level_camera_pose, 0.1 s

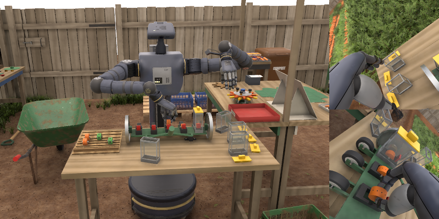R 17 631 1636, 0 100 0, 100 0 7, 17, tips 15 29 124, 23 61 125, 7 61 125, -10 42 56, -22 42 51. L 332 436 1667, 0 100 0, -7 0 100, 96, tips 15 12 123, 21 -106 124, 4 -106 125, -13 -107 122, -28 -104 102. Base. Camera 750, 0 33 94, 100 1 0
R504658659500600500600500507017t500500500i500500500m500500500r500500500l500500500 L583609667500600500493500600096t500500500i500500500m500500500r500500500l500500500 B500500500

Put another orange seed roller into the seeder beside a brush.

R504658659501600500600499505002t502516496i499491497m499491497
